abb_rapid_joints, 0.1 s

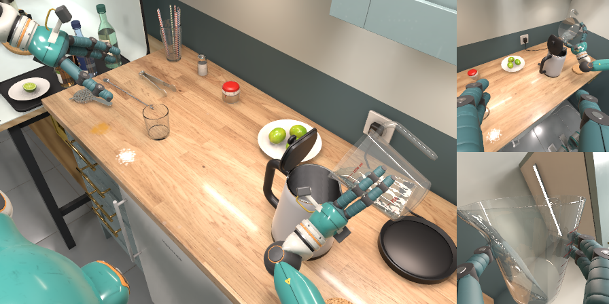R joints 70 58 -59 110 -44 -78 126, 640 -225 285, 86 -17 49, -51 -39 76, 104, tips 0 -62 146, 12 60 147, -12 58 147. L joints 59 96 19 119 -66 84 -68, 377 259 408, 66 -47 -58, -58 -81 0, 126, tips 0 75 146, 12 -74 146, -12 -74 147. Torso joints 459. Camera 89 -407 847, 49 53 -69, 73 -68 0
T_ROB_R: MoveAbsJ [70.3,57.5,-58.7,110.0,-43.8,-78.1,125.6], vmax, fine, tool0;
T_ROB_R: g_MoveTo 104.0;
T_ROB_R: Set_thumb [0.0,-62.2,145.8];
T_ROB_R: Set_index [11.5,59.7,146.9];
T_ROB_R: Set_middle [-11.5,58.2,147.0];
T_ROB_L: MoveAbsJ [59.1,96.3,18.6,118.6,-65.9,84.0,-68.1], vmax, fine, tool0;
T_ROB_L: g_MoveTo 126.1;
T_ROB_L: Set_thumb [0.0,75.4,145.7];
T_ROB_L: Set_index [11.5,-73.9,146.4];
T_ROB_L: Set_middle [-11.5,-74.1,146.6];
Set_torso [459.2];

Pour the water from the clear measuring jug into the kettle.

T_ROB_R: MoveAbsJ [70.4,58.3,-59.6,109.8,-45.6,-76.7,124.5], vmax, fine, tool0;
T_ROB_R: g_MoveTo 88.7;
T_ROB_R: Set_thumb [0.0,-45.1,147.8];
T_ROB_R: Set_index [11.5,48.6,148.0];
T_ROB_R: Set_middle [-11.5,48.2,148.1];
T_ROB_L: MoveAbsJ [59.0,96.2,18.8,118.7,-66.0,84.0,-68.0], vmax, fine, tool0;
T_ROB_L: Set_thumb [0.0,75.0,145.4];
T_ROB_L: Set_index [11.5,-73.9,146.3];
T_ROB_L: Set_middle [-11.5,-73.6,146.5];
